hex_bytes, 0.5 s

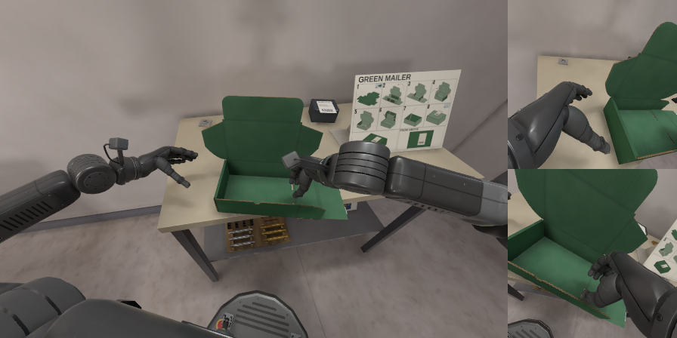R 110 389 293, -21 98 1, 4 0 100, 30, tips 15 24 125, 21 69 125, 4 69 125, -13 69 121, -28 72 109. L -197 391 369, 79 62 6, 6 2 -100, 96, tips 15 15 122, 21 -104 125, 4 -107 125, -12 -107 121, -28 -102 103. Base. Head 13 45. Camera 1384, -1 73 68, 100 1 0

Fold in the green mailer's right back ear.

6D797080084B94B7C9E9C80287E7DB8007A07E88007C47F580D7E28017FD7CD8019978B78B95C663DA153E07FF7288207FE87980580189A80B8018997FD80088282D800800800800800
